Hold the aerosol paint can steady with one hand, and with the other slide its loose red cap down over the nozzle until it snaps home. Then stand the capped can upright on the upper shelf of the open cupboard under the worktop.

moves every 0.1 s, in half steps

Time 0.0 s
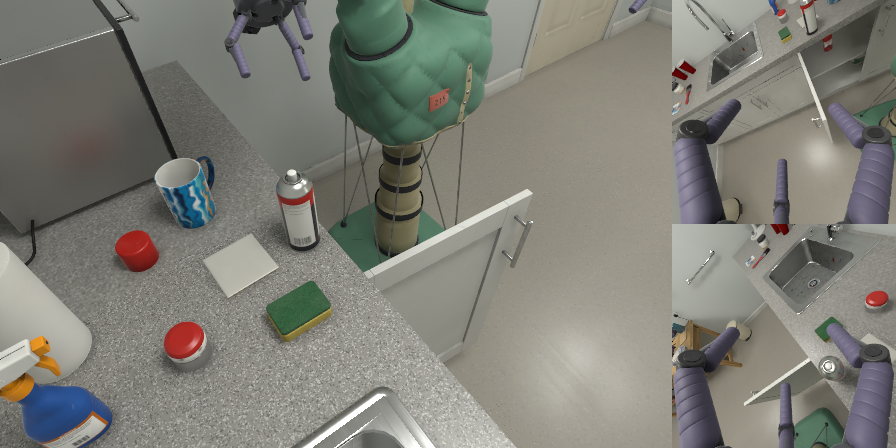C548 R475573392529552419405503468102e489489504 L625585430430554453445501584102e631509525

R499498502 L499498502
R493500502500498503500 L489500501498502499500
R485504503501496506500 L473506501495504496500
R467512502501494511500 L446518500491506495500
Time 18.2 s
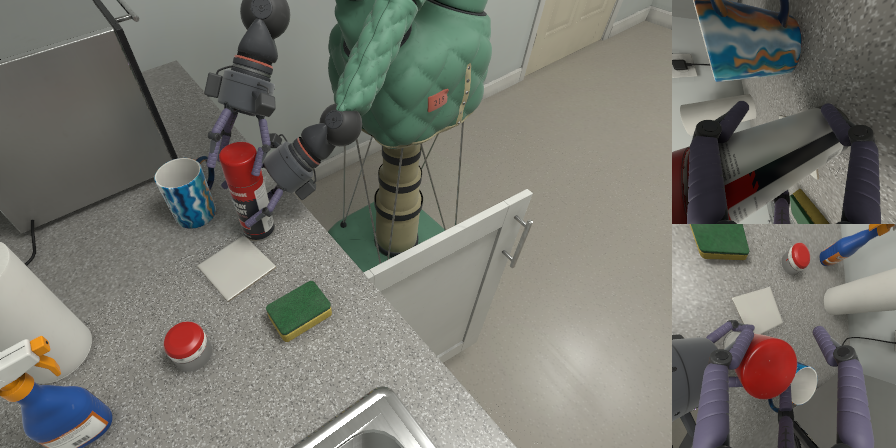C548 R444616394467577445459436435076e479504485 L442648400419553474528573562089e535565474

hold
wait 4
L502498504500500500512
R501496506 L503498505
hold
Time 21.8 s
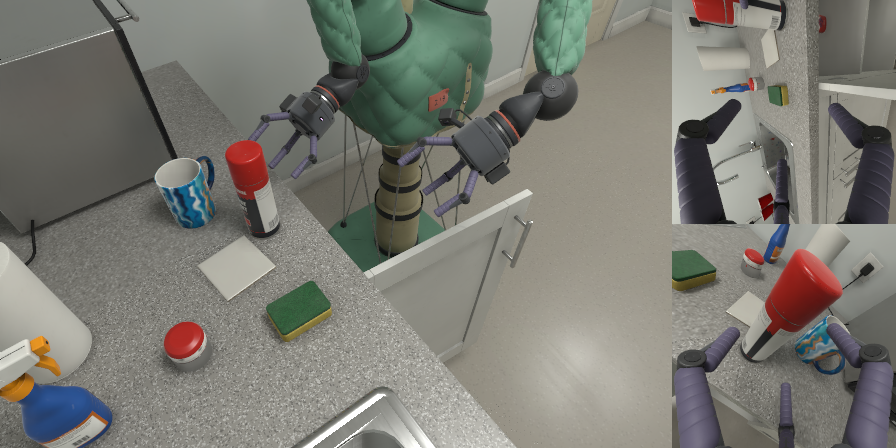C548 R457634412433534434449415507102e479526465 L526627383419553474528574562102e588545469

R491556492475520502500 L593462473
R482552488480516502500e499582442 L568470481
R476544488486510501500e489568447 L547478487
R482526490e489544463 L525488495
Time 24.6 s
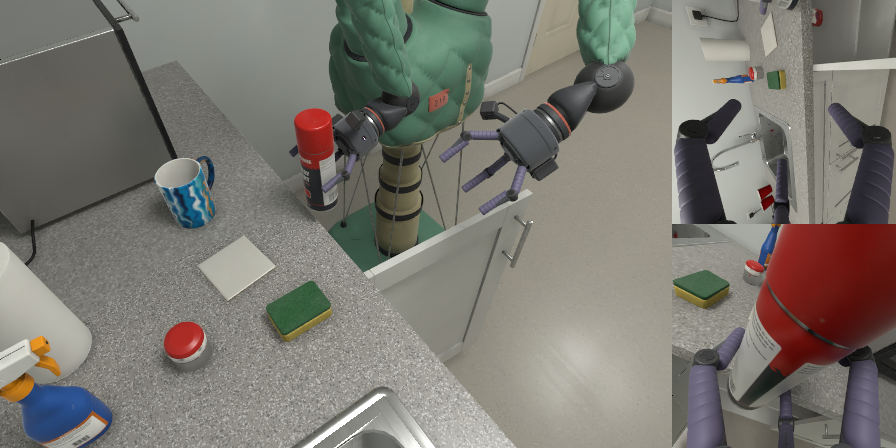C548 R477638409423526442452416526090e494539451 L539622379419553474528573562102e596544469

R598542532500508500500
R573574521499506502500
R545598511
R519614505498502499500
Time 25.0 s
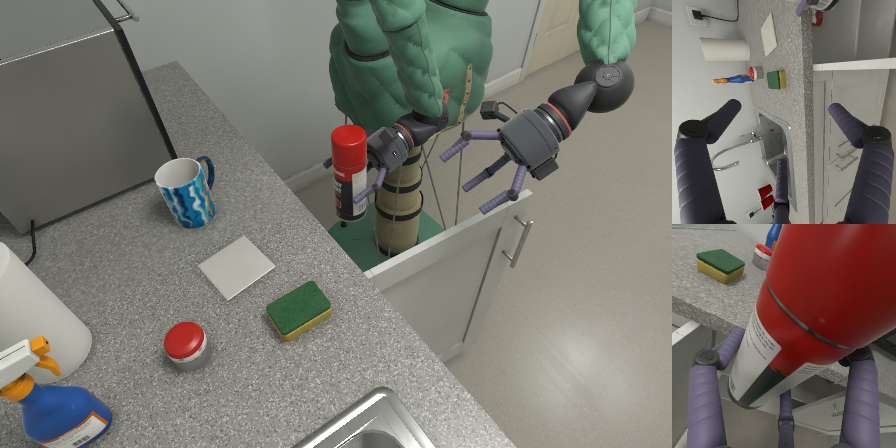C548 R489652412420525445454416528090e508552445 L539622379419553474528573562102e596544469

R504618501500502497500
R500618500
R500618500
R500620500500502497500
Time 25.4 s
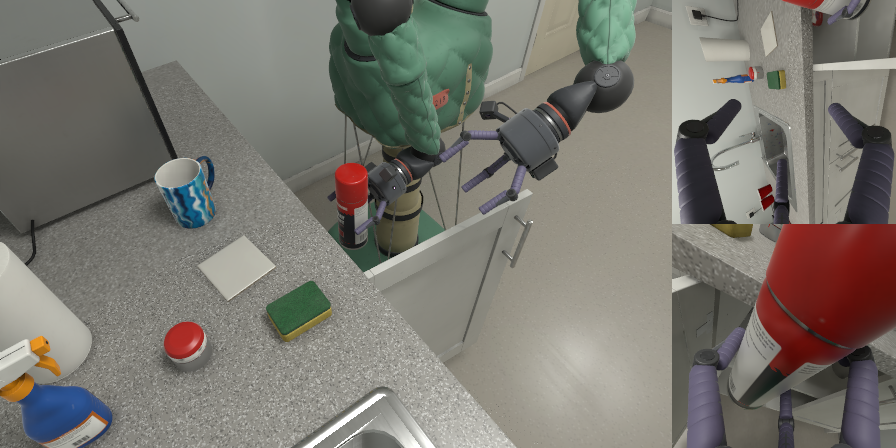C548 R489675411420525446454416529090e511574441 L539622379419553474528573562102e596544469

R498620499
R494618495
R491618492500500500500
R483616489
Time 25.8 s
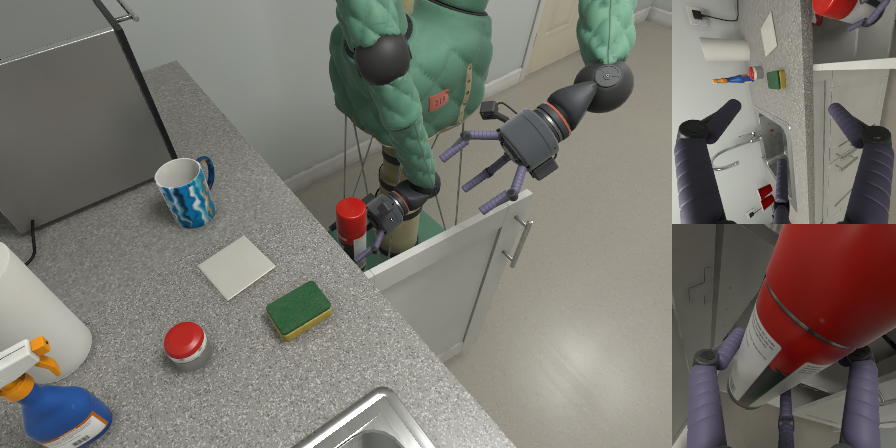C548 R488697409419525447455416530090e511596439 L539622379419553474528573562102e596544469

R474614484500500497500
R463608479500500497500
R456604474
R454594475
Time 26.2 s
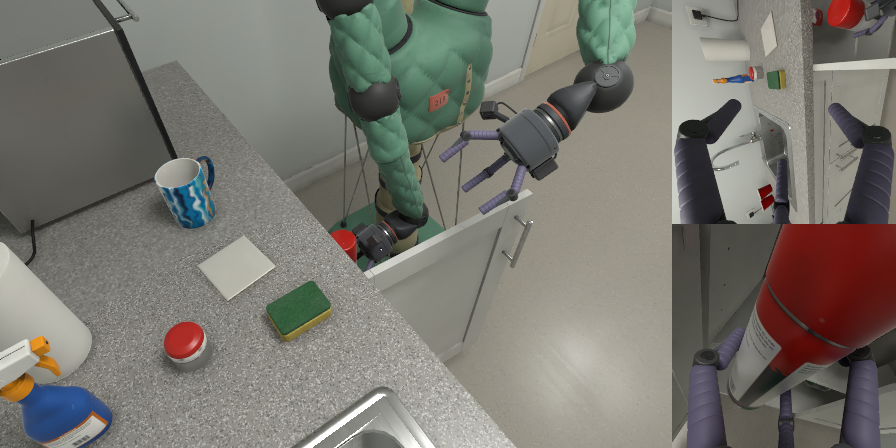C548 R481718405418525448455416530090e508616441 L539622379419553474528573562102e596544469

R458582476
R466562482
R475544487
R485522493
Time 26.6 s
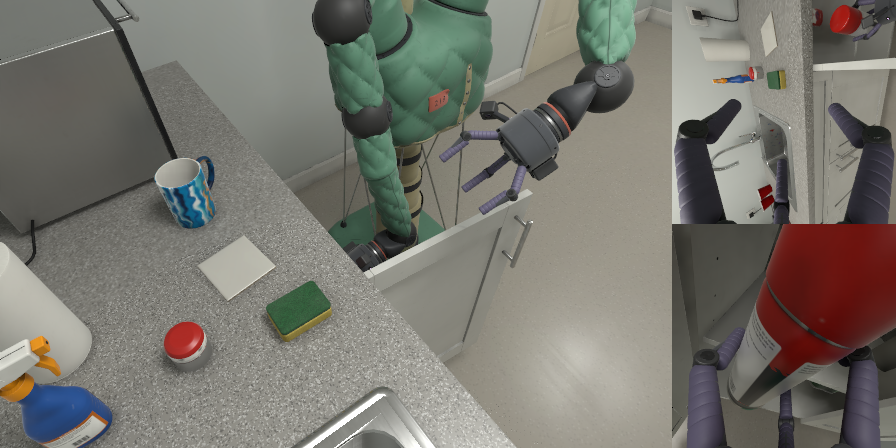C548 R475730401419525448455416530090e505629443 L539622379419553474528573562102e596544469

hold
R499498502
hold
hold
R477500487
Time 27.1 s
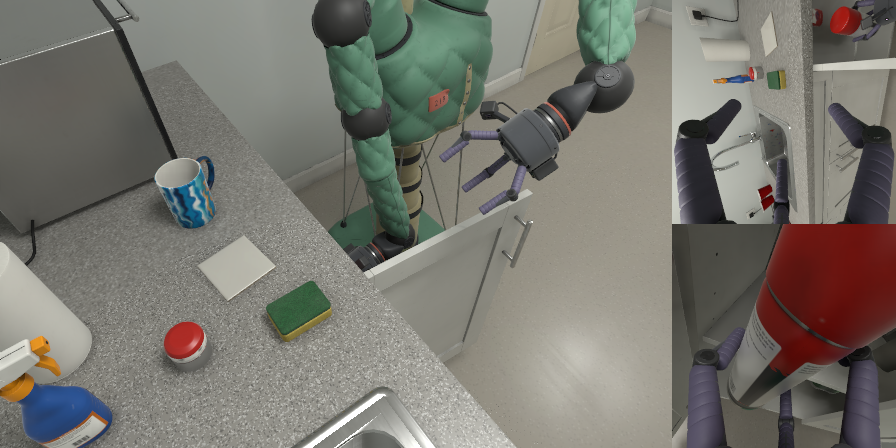C548 R475731401419526447454416530090e504630444 L539622379419553474528573562102e596544469

R453506472501500498500
R424514453
R408520445
R401522441
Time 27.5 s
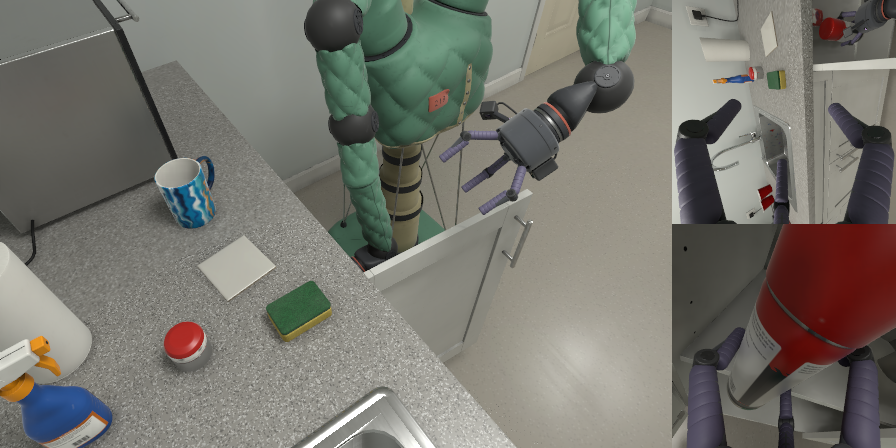C548 R461734392419526448454416529090e497633443 L539622379419553474528573562102e596544469

R406522444
R422522454
R441524464
R459526477e487540503
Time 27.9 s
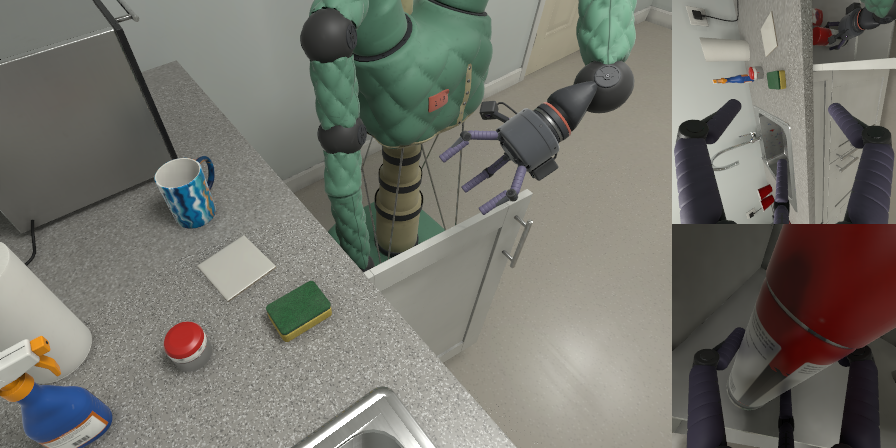C548 R447740383419526448454416529090e491640443 L539622379419553474528573562102e596544469

R474526484e493540499
R487522494
R496518499
hold
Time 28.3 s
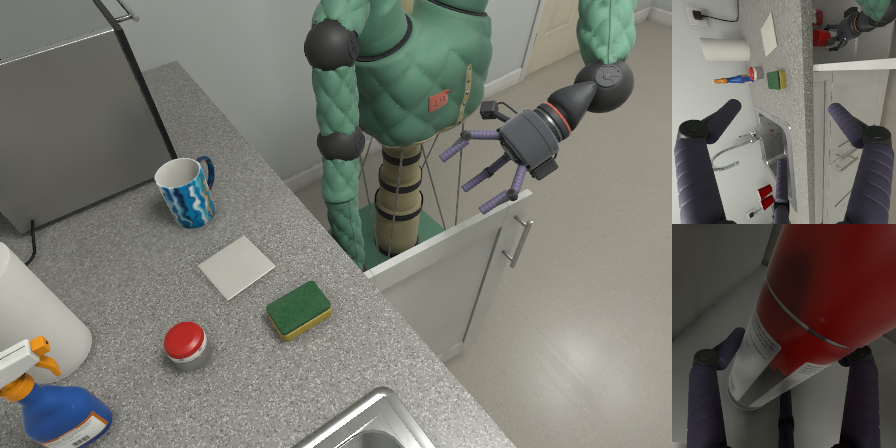C548 R444744381419526448454416529090e490646444 L539622379419553474528573562102e596544469

hold
L499498502
hold
hold
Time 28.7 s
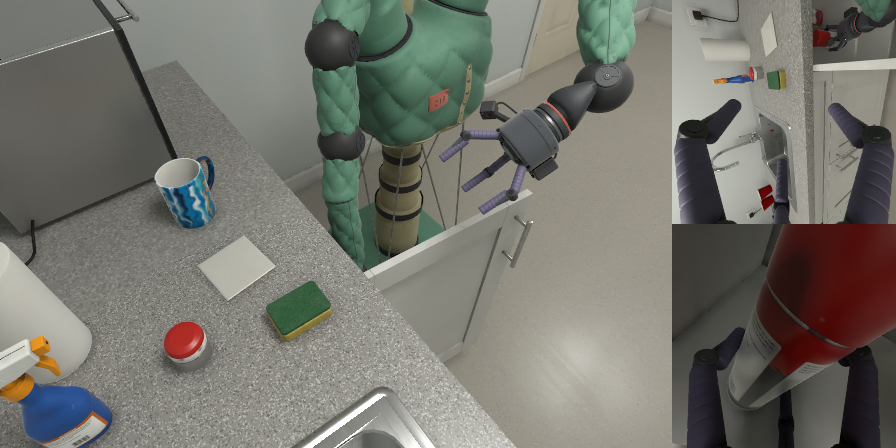C548 R444744381419526448454416529090e490646444 L539622379419553474528573562102e596544469

R500494503
hold
hold
hold
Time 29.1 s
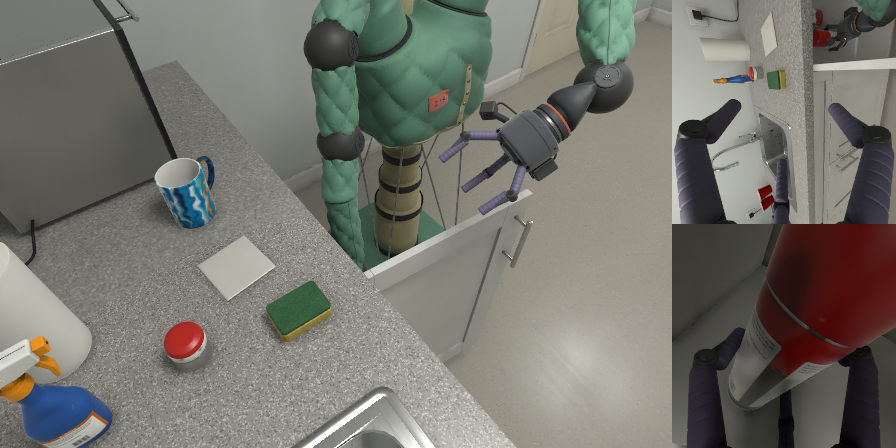C548 R444744381419526448454416529090e490646444 L539622379419553474528573562102e596544469

hold
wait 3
R502494501500500500512
hold
hold
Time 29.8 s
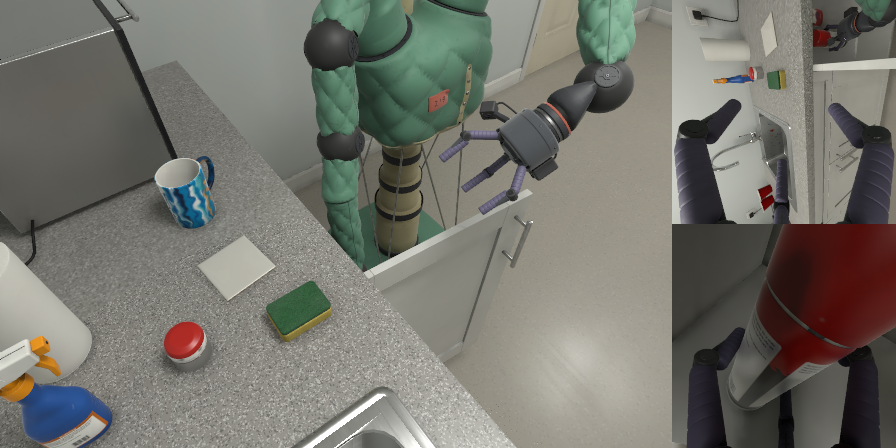C548 R444744381419526448454416529090e490646444 L539622379419553474528573562102e596544469

hold
R500496503
hold
hold
R502498504
